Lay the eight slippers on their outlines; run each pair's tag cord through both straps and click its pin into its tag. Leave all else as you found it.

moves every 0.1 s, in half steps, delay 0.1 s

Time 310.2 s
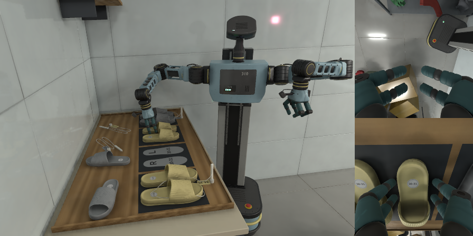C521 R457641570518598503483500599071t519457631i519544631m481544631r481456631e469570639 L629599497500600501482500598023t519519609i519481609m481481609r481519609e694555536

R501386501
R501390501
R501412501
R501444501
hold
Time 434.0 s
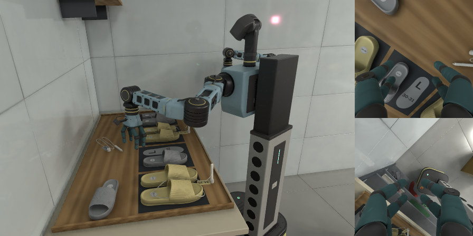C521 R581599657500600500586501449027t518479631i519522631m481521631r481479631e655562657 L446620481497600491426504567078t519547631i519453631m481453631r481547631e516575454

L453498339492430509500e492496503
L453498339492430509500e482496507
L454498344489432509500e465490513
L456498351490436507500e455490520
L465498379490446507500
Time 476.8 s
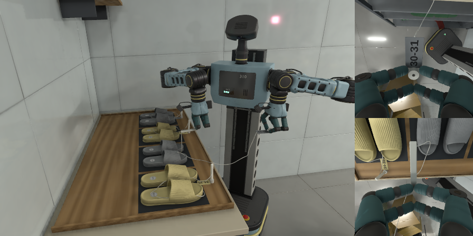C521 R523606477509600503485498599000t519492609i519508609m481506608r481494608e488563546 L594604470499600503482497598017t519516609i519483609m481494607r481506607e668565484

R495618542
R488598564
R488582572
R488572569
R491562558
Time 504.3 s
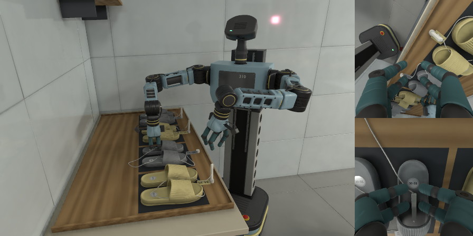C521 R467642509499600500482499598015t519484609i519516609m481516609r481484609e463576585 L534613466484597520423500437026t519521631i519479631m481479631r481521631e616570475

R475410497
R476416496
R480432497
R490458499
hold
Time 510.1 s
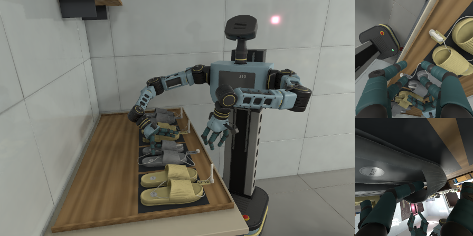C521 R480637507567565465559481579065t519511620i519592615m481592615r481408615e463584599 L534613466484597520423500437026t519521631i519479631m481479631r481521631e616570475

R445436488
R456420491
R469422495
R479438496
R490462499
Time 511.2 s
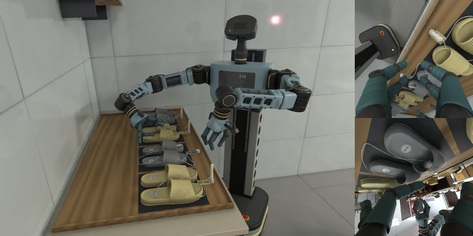C521 R467621504567566466558481579065t519511620i519592615m481592615r481408615e462580593 L534613466484597520423500437026t519521631i519479631m481479631r481521631e616570475

R564494518501462540500t500465491
R584492523501448554500t500488487i500480503m500481503r500519503
R599492527501438565500t500503492i500486501m500486501r500514501
R606492531502434569500t500503496i500487497m500487498r500513498
R611494533501432571500t500504498i500487490m500488492r500512492
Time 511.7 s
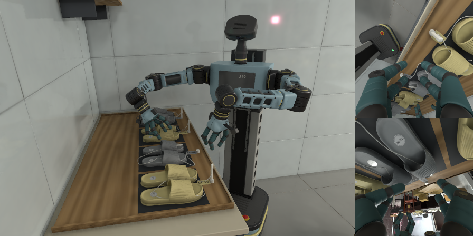C521 R479621508553583483538495592055t519480610i519551631m481552631r481448631e461576594 L534613466484597520423500437026t519521631i519479631m481479631r481521631e616570475

R609498534501432571500t500502499i500485485m500486486r500514486
R604510531501434568500i500485484m500484483r500516483
R592526529501442559500i500488487m500487486r500513486e515490433
R564542520502460541500i500491491m500490490r500510490e513498446
R534548511i500491494m500492494r500509494
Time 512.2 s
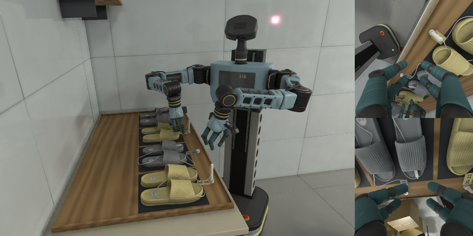C521 R500622515509600499491502600030t519483609i519530615m481530615r481470615e463572585 L534613466484597520423500437026t519521631i519479631m481479631r481521631e616570475

R511536506i500491497m500492496r500509496
Ri500491498m500491498r500509498
Rt500504498i500495497m500495497r500505497
Rt500500501i500497500m500496500r500504500
Rt500503498i500494497m500495497r500506497
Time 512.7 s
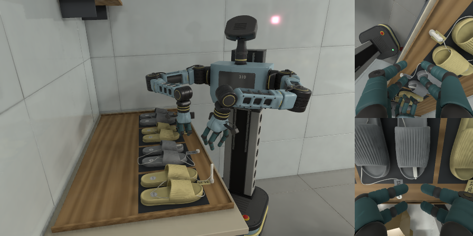C521 R504629516500600500482500598018t519484608i519518609m481519609r481481609e463573581 L534613466484597520423500437026t519521631i519479631m481479631r481521631e616570475

Rt500498501i500499501m500498501r500501501
R501512504500496500500
R499532510500488500500
R497554511500484500500m500501501
R494566511500486500500
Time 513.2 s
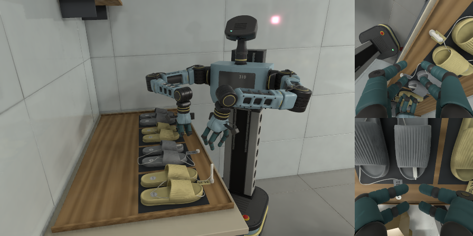C521 R504631517500600500480500598016t519484609i519516608m481516609r481484609e463574581 L534613466484597520423500437026t519521631i519479631m481479631r481521631e616570475

R494564506
R496554504
R500536503
hold
hold
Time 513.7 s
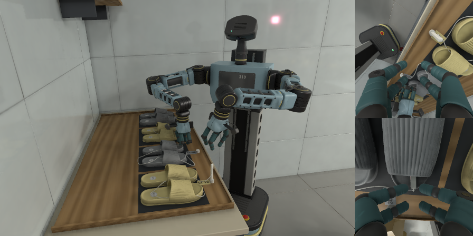C521 R503643518500600500474500597016t519484609i519516609m481517609r481483609e464579583 L534613466484597520423500437026t519521631i519479631m481479631r481521631e616570475

hold
hold
Rt500505500i500495500m500495500r500505500
hold
Rt500505500m500495500r500505500
Rt500505500i500495500m500495500r500505500
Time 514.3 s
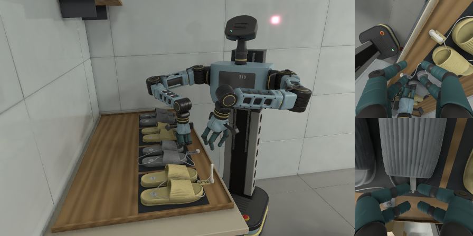C521 R503644518500600500474500597009t519488609i519513609m481513609r481487609e464579583 L534613466484597520423500437026t519521631i519479631m481479631r481521631e616570475

Rt500505500i500495500m500495500r500505500
Rt500505500m500495500r500505500
Rt500499500i500501500m500495500r500505500
Rt500500499i500499499m500499499r500500499
Rt500502498i500497498m500498498r500502498
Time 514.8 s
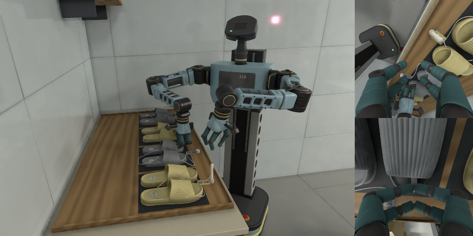C521 R503644518500600500474500597001t519492609i519509609m481507609r481493609e464579583 L534613466484597520423500437026t519521631i519479631m481479631r481521631e616570475

Rt500504498i500495498m500497497r500503497
hold
Rt500503499
hold
hold
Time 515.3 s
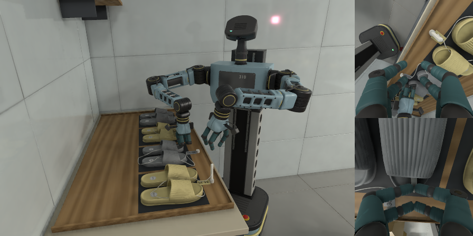C521 R503644518500600500474500597000t519492609i519509609m481506608r481494608e464579583 L534613466484597520423500437026t519521631i519479631m481479631r481521631e616570475

hold
R518494504
R540488508
R561482512
R575480515500500497500
R581468515501500490500
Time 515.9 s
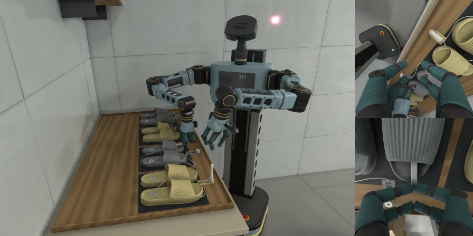C521 R509642519500600500474500597000t519492609i519509610m481506608r481494608e464579581 L534613466484597520423500437026t519521631i519479631m481479631r481521631e616570475

R582454513504502482500
R581442512505504474500
R579434510507506470500
R577430510507508467500
R575428509507506467500
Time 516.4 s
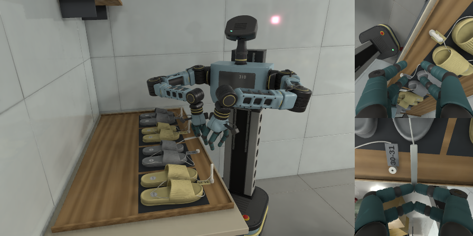C521 R526632521514599503477501597000t519493609i519509610m481506608r481494608e466579576 L534613466484597520423500437026t519521631i519479631m481479631r481521631e616570475

R574428508505504466500
R568432505501496470500e504492487
R535456495486472483500e500492497
R498482487467448499500e494494511
R467506479452430512500e489494526
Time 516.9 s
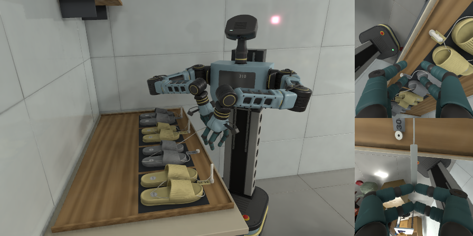C521 R539619522532595503471507595000t519493609i519509610m481506608r481494608e467577573 L534613466484597520423500437026t519521631i519479631m481479631r481521631e616569475

R452514475442420519500e485502541
R447518474439418522500e481504554
R446518475439416522500e481504562
R446520475438416523500
R445520474438416523500 L501498504
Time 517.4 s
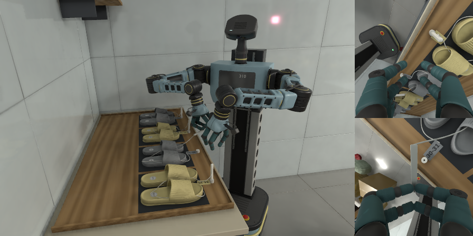C521 R530622516525595482427531561000t519493609i519509610m481506608r481494608e464577581 L534613466484597520423500437026t519521631i519479631m481479631r481521631e616569475

R445520474438416523500 L490494519507500507500
R443520472438416523500 L479488536514500514500
R443520472438416523500 L470484554523500520500
R443520472438416523500 L464482563527500524500
R445520474439418522500 L461480568530500526500
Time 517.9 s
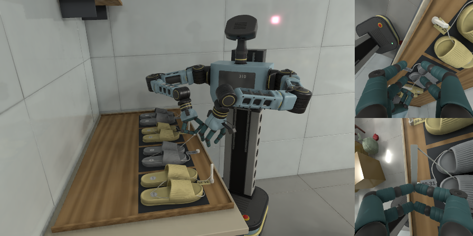C521 R517626509531584456405527486000t519493609i519509610m481506608r481494608e461578598 L530611472477593528423500437026t519521631i519479631m481479631r481521631e616571475

R447520474442424522500 L460480570533500526500
R456516479452438518500 L460480570533500526500
R467510485465454513500 L460480570531500525500
R483504492479474507500 L464482563527498524500
L471484553524498521500
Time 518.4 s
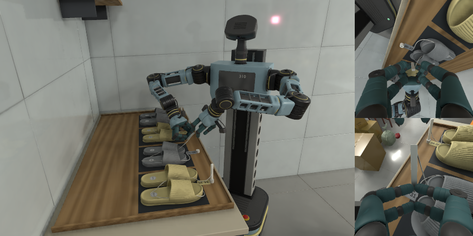C521 R508630504545572446421503439000t519493609i519509610m481506608r481494608e462579607 L520607487461579548423500437026t519521631i519479631m481479631r481521631e616577476

R501498499496496501500i500495496 L482490533
R503498500
hold
hold
hold
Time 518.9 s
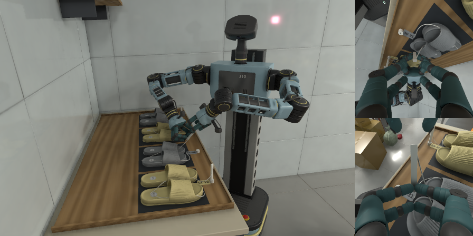C521 R507630504546570446423501436000t519493609i519509609m481506608r481494608e462580607 L517606492455571554423500436026t519521631i519479631m481479631r481521631e616581477

L493510510500502500500
L483522520
L478530526
L478532526
L482530524
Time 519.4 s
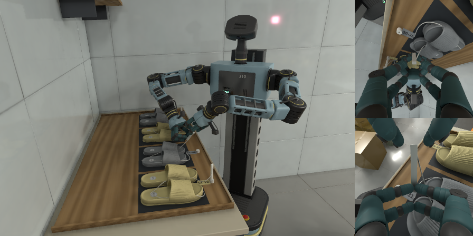C521 R507630504546570446423501436000t519492609i519509609m481506608r481494608e462580607 L514609495456571554423500437026t519521631i519479631m481479631r481521631e613582478

L485526521
L490518516
hold
hold
hold
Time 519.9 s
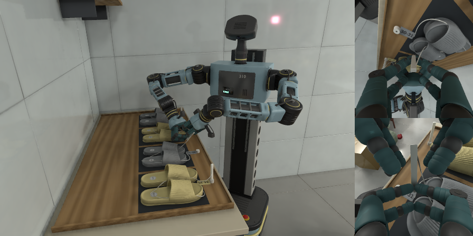C521 R507630504546570446423501436000t519492609i519509609m481506608r481494608e462580607 L511614498456571554423500437026t519521631i519479631m481479631r481521631e611584479

hold
hold
L504500499
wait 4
Lt500495500i500505500m500505500r500495500
hold
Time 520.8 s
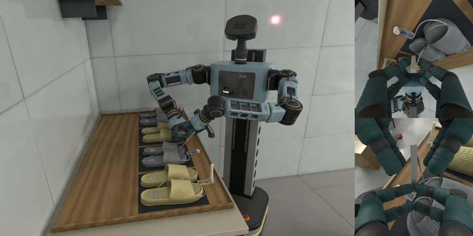C521 R507630504546570446423501436000t519492609i519509609m481506608r481494608e462580607 L511614498456571554423500437026t519521631i519479631m481479631r481521631e611584479

Lt500495500i500505500m500505500r500495500
Lt500495500i500505500m500505500r500495500
Lt500495500i500505500m500505500r500495500
Lt500495500i500505500m500505500r500495500
Lt500495500i500505500m500505500r500495500
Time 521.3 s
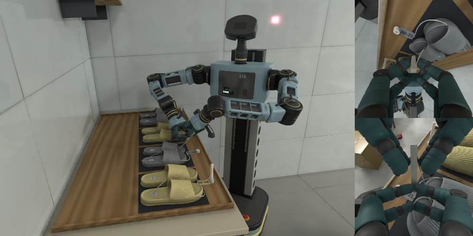C521 R507630504546570446423501436000t519492609i519509609m481506608r481494608e462580607 L511614498456571554423500437010t519513631i519487631m481487631r481513631e611584479

Lt500495500i500501500m500505500r500495500
Lt500500499m500505500r500495500
Lt500501499m500505500r500495500
Li500501499m500505500r500495500
Lm500505500r500494500
Lm500506499r500493499
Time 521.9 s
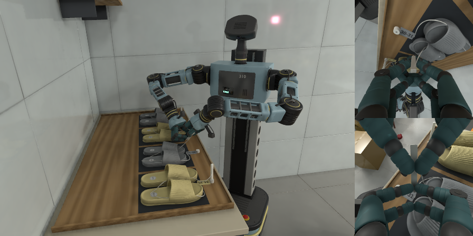C521 R507630504546570446423501436000t519492609i519509609m481506608r481494608e462580607 L511614498456571554423500437009t519512631i519487631m481493632r481507632e611584479

Lt500496499i500508497m500509496r500491496
Lt500486494i500522489m500523486r500477486
Lt500478488i500533480m500534475r500466475
Lt500477487i500535477m500536472r500464472
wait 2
Rt500501499i500497498m500499499r500501499
Rt500499500i500499500m500499500r500499500
Rt500498500i500502500m500502500r500498500
Rt500495500i500505500m500505500r500496500
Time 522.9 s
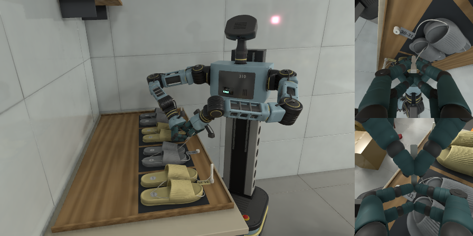C521 R507630504546570446423501436000t519492609i519509609m481506608r481493608e462580607 L511614498456571554423500437003t519509630i519490630m481495631r481504632e611584479

Rt500490500i500512500m500511500r500490500
Rt500490500i500509500m500511501r500490501
hold
Rt500497500
Rr500498500
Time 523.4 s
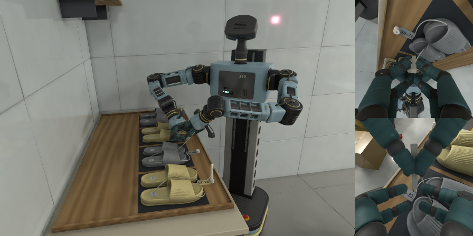C521 R507630504546570446423501436021t519481609i519519610m481517609r481483609e462580607 L511614498456571554423500437003t519509630i519490630m481495631r481504632e611584479

hold
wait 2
R485498521t500502499i500497498m500497499r500503499
R469492540t500508495i500489493m500489493r500511494
R460456544503506500500t500503498i500495497m500496497r500504498
R458420532507516498500t500508495i500488493m500488493r500511493
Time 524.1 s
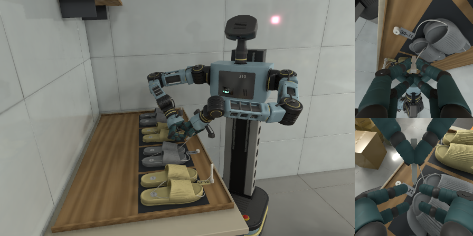C521 R504629508546570445423500436013t519485607i519514606m481513606r481487607e462578610 L511614498456571554423500437003t519509630i519490630m481495631r481504632e611584479

R450416499520544494500t500501501i500499501m500498501r500502501
R442436471534570488500t500505498i500493497m500493497r500508497
R433464451542590485500t500497503i500506505m500507505r500494505e489490442
R427480443544598484500 L503500500
R424490443545602485500
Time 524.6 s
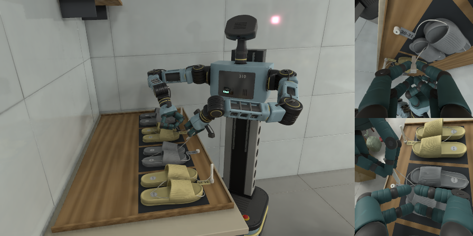C521 R491616505528579445405516473006t519488607i519510606m481510606r481491606e462574612 L511614498456571554423500437003t519509630i519490630m481495631r481504632e611584479

R424494443545604485500
R426496444545604485500m500501501
R426496442545602485500
R426496442547602487500
R424498440547602487500
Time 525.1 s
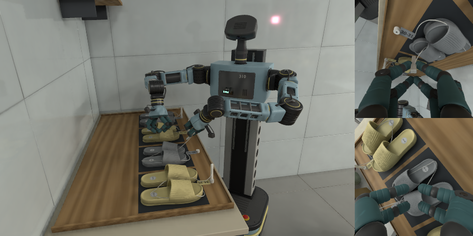C521 R474616493504593463416524549013t519485609i519515609m481515609r481485609e461573592 L511614498456571554423500437003t519509630i519490630m481495631r481504632e611584479

R424502440547602487500
R427514443545600488500
R439546451538586490500
R453580462531568494500
R473592479518542498500
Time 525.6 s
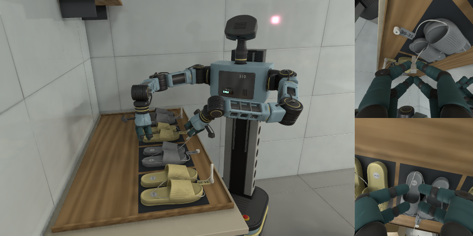C521 R458620482500600494470505595013t519485609i519515609m481515609r481485609e472570563 L511614498456571554423500437003t519509630i519490630m481495631r481504632e611584479

R487582493
R497554500
hold
R503508503
hold
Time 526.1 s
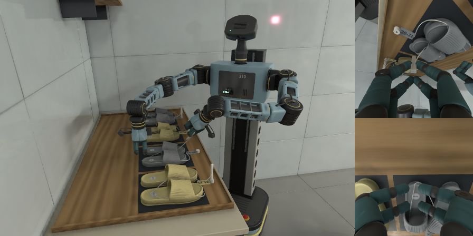C521 R456633480500600500483500599013t519485609i519515609m481515609r481485609e480575553 L511614498456571554423500437003t519509630i519490630m481495631r481504632e611584479

hold
hold
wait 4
R506520508
R507542510
R507552510
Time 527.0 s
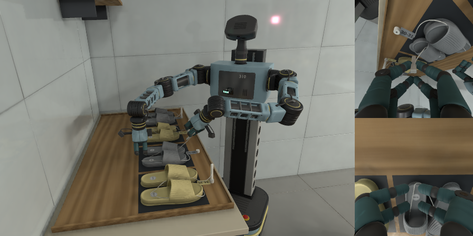C521 R456635480500600500483500599013t519485609i519515609m481515609r481485609e479575554 L511614498456571554423500437003t519509630i519490630m481495631r481504632e611584479

R506546508
R504534507
R503524508
R502514513
R500504520
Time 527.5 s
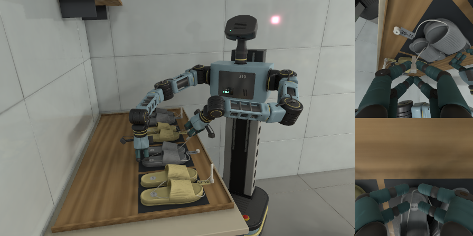C521 R456644482500600500483500599013t519485609i519515609m481515609r481485609e479579555 L511614498456571554423500437003t519509630i519490630m481495631r481504632e611584479

R496494524
R496486527
R492480531
R488478536
R484476540
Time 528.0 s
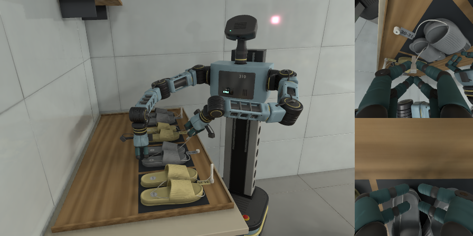C521 R455642487500600500483500599013t519485609i519515609m481515609r481485609e475579560 L511614498456571554423500437003t519509630i519490630m481495631r481504632e611584479

R482476541
R481476540
R482480538
R488486527
R496492516
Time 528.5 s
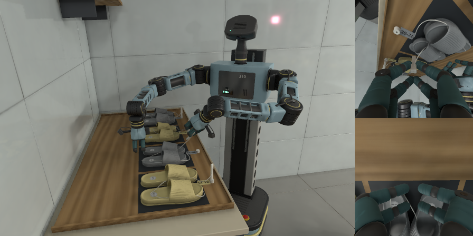C521 R451638494500600500483500599013t519485609i519515609m481515609r481485609e469577569 L511614498456571554423500437003t519509630i519490630m481495631r481504632e611585479

hold
hold
hold
R514502480
R526506456
R539510434
